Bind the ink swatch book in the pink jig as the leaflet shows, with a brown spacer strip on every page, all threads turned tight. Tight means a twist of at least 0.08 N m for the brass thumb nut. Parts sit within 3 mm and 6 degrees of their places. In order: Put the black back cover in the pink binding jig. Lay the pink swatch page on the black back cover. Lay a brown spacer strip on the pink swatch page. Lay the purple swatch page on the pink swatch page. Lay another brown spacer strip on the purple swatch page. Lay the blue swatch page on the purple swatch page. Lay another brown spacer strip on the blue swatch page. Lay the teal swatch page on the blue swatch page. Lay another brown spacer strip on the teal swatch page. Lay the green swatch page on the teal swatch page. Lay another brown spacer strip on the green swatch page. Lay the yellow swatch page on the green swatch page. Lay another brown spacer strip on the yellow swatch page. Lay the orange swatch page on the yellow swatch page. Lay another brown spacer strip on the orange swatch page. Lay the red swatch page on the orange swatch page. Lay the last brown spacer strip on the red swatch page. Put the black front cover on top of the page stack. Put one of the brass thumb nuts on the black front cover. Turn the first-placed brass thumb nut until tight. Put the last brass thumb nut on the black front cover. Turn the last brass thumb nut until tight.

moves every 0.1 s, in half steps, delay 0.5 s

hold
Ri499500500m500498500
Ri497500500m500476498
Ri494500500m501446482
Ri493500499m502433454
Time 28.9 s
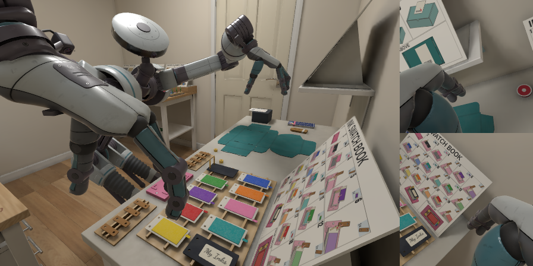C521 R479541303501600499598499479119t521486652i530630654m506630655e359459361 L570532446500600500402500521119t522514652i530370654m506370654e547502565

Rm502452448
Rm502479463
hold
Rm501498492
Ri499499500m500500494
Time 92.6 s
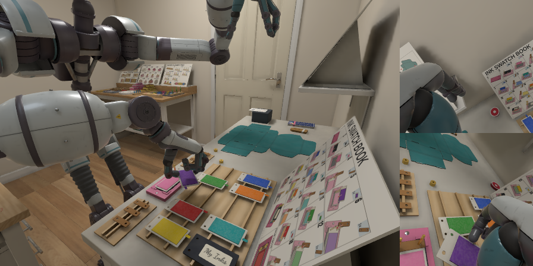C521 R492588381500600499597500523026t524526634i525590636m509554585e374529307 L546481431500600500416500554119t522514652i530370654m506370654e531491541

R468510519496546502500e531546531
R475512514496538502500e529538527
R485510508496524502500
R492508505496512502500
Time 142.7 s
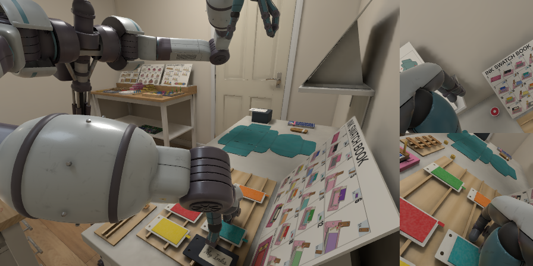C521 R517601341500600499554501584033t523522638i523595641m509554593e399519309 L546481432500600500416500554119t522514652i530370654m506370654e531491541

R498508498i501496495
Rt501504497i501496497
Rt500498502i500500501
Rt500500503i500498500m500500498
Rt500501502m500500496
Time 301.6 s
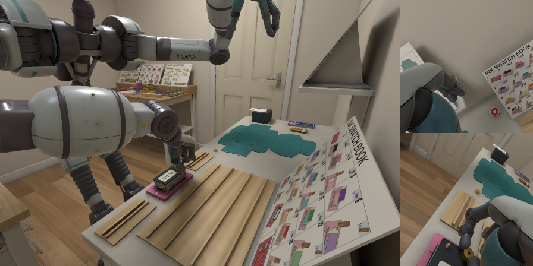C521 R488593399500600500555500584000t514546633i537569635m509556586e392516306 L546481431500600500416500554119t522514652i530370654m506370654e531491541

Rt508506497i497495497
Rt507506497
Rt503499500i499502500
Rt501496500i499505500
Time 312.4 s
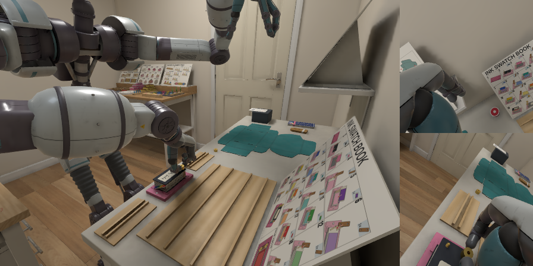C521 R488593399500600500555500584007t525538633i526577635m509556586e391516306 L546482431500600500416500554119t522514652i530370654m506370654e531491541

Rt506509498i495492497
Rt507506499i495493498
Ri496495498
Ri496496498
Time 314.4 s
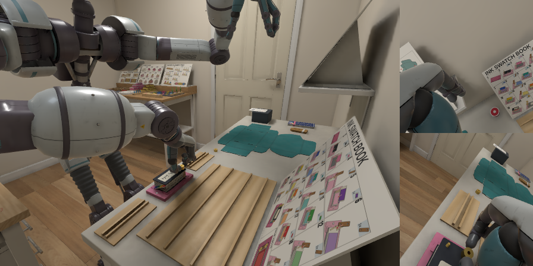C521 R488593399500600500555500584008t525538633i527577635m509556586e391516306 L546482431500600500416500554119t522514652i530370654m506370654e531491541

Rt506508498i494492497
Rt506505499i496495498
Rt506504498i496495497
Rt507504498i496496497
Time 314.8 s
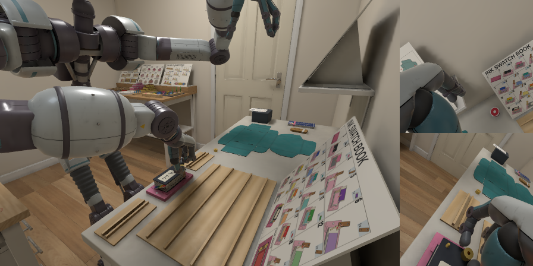C521 R488593399500600500555500584002t511542633i539573635m509556586e391516306 L546481431500600500416500554119t522514652i530370654m506370654e531491541

Rt508504498i496496497
Rt509504498i496496497
Rt510504497i496495497
Rt509505497i496495497
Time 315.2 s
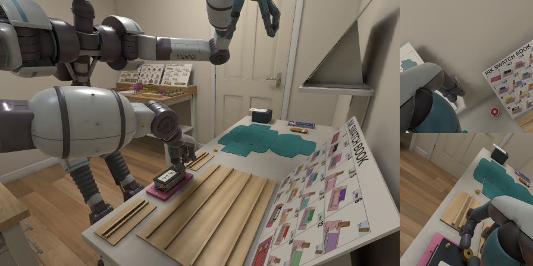C521 R488593399500600500555500584000t513546633i536570635m509556586e391516306 L546481431500600500416500554119t522514652i530370654m506370654e531491541

Rt508506497
hold
Rt502498500i499502500
Rt501496500i499505500
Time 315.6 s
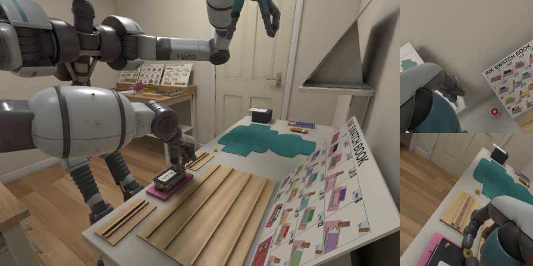C521 R488593399500600500555500584000t517544634i532572636m509556586e392516306 L547482431500600500416500554119t522514652i530370654m506370654e531491541

Rt500496499
Rt496498499i503503499
Rt490501500i508499500
Rt487504500i511496500
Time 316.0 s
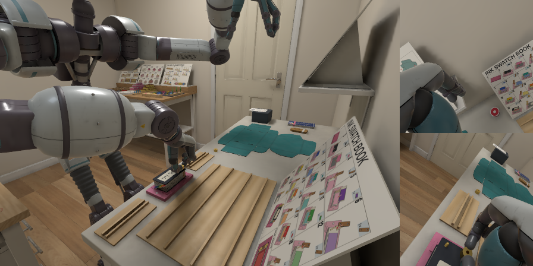C521 R488593399500600500555500584002t524542633i527573635m509556586e392516306 L546482431500600500416500554119t522514652i530370654m506370654e531491541

Rt490505500i509494500
Rt497506499i504494499
Rt503507499i498493498
Rt506509498i495492497
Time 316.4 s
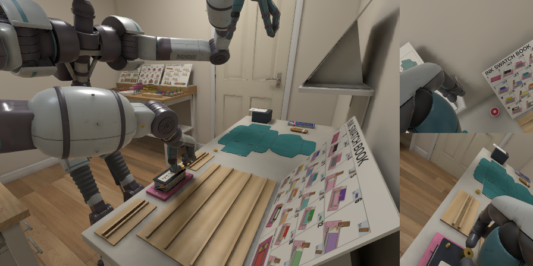C521 R488593399500600500555500584008t524538633i527578635m509556586e391516306 L546481431500600500416500554119t522514652i530370654m506370654e531491541

Rt506506499
Rt506504499
Ri496495497
Rt507504498i495496497
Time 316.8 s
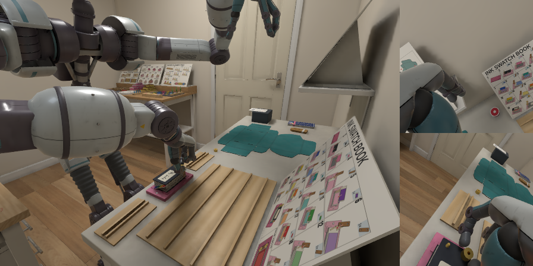C521 R488593399500600500555500584000t512543633i539572635m509556586e391516306 L546481431500600500416500554119t522514652i530370654m506370654e531491541

Rt508504498i495496497
Rt509504497i495495497
Rt509505497i496495497
Rt508506497i497495497
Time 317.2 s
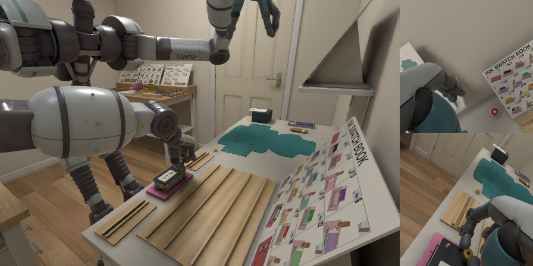C521 R488593399500600500555500584000t514546633i536570635m509556586e391516306 L546481431500600500416500554119t522514652i530370654m506370654e531491541

hold
Rt503499500i498501500
Rt502496500i499504500
Rt502496500i499505500
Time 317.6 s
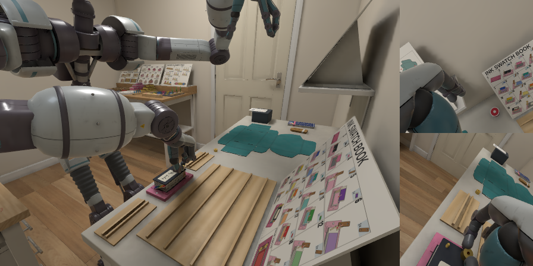C521 R488593399500600500555500584000t519543633i531572636m509556586e391516306 L546481431500600500416500554119t522514652i530370654m506370654e531491541

Rt498497499i502503499
Rt492500500i507500500
Rt488503500i511497500
Rt488505500i511495500
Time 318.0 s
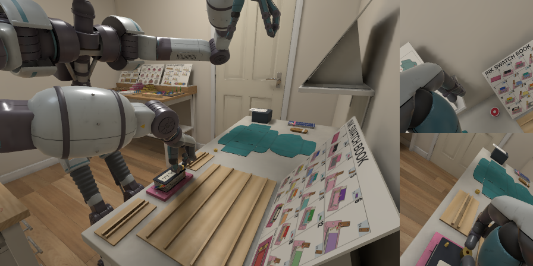C521 R488593399500600500555500584003t524542633i527573635m509556586e391516306 L547482431500600500416500554119t522514652i530370654m506370654e531491541

Rt493506499i505494499
Rt500507499i499493498
Rt505509499i495492498
Rt506508499i495493498
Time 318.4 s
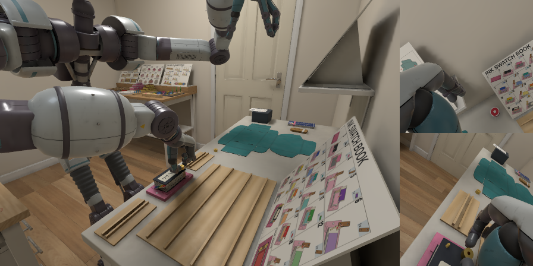C521 R488593399500600500555500584009t522538633i529577635m509556586e391516306 L546481431500600500416500554119t522514652i530370654m506370654e531491541

Rt506504499
Rt507504498i497496497
Rt508503498i497496497
Rt508504498i495496497
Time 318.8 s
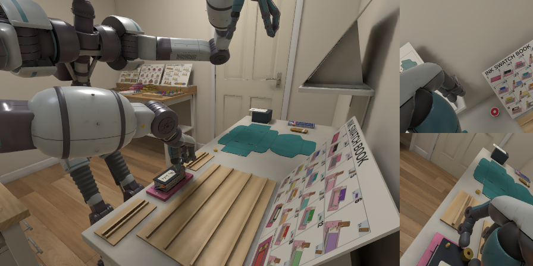C521 R488593399500600500555500584000t512544632i538571634m509556586e391516306 L546481431500600500416500554119t522514652i530370654m506370654e531491541

Rt509504497i495496497
Rt509505497i495496497
Rt508505497i496495497
Rt508506497
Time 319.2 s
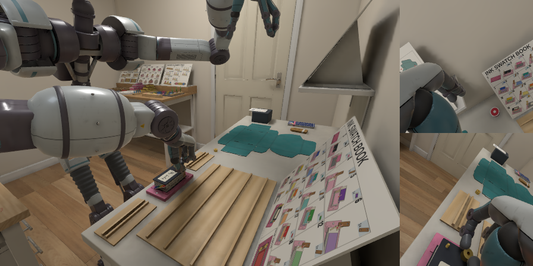C521 R488593399500600500555500584000t514546633i536570635m509556586e391516306 L546481431500600500416500554119t522514652i530370654m506370654e531491541

hold
Rt503497500i500503500
Rt501495500i499505500
Rt499496500i500505500
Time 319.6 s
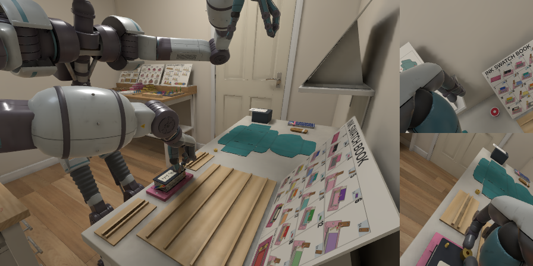C521 R488593399500600500555500584001t520543633i530572635m509556586e392516306 L547482431500600500416500554119t522514652i530370654m506370654e531491541

Rt494498500i504502500
Rt489502500i509498500
Rt488505500i512495500
Rt491506500i508494500
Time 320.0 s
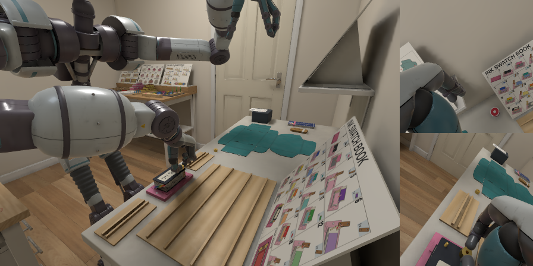C521 R489593399500600500555500584003t525541633i527573635m509556586e392516306 L547482431500600500416500554119t522514652i530370654m506370654e531491541

Rt498506499i503494499
Rt504508498i497493498
Rt506508498i495492497
Rt506505499
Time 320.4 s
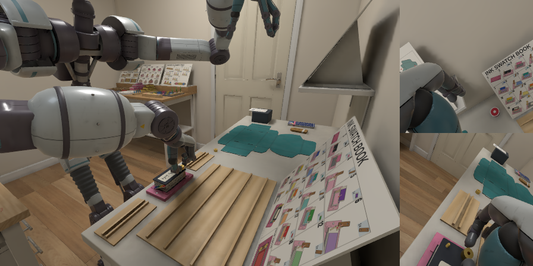C521 R488593399500600500555500584008t520538633i531577635m509556586e391516306 L546481431500600500416500554119t522514652i530370654m506370654e531491541

Rt506504499i496495498
Rt507504498i496496497
Rt507504498i495496497
Rt508504497i495496497
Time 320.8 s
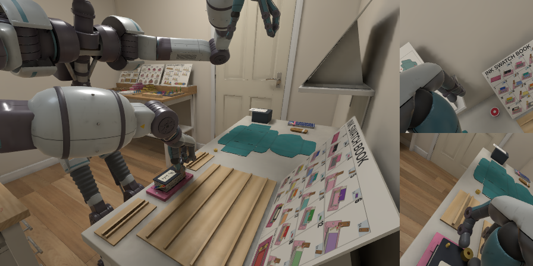C521 R488593399500600500555500584000t513546632i538570634m509556586e391516306 L546481431500600500416500554119t522514652i530370654m506370654e531491541

Rt508505497i495495497
Rt509505497i496495497
hold
Rt506506497
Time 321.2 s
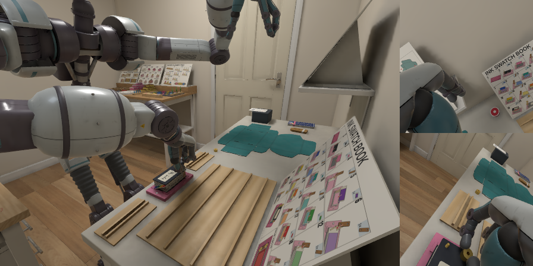C521 R488593399500600500555500584000t515545633i535570635m509556586e392516306 L546481431500600500416500554119t522514652i530370654m506370654e531491541

Rt503499500i499502500
Rt502495500i499505500
hold
Rt496497500i502503500
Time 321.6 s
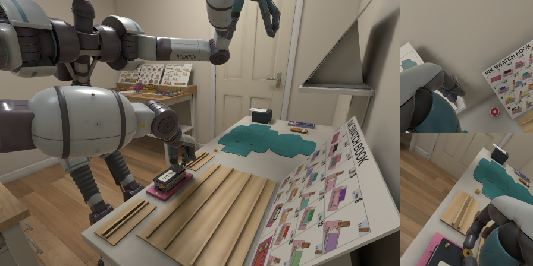C521 R488593399500600500555500584001t521543633i529573636m509556586e392516306 L546482431500600500416500554119t522514652i530370654m506370654e531491541

Rt491500500i507500500
Rt487504500i511496500
Rt489505500i510495500
Rt495506500i505494499
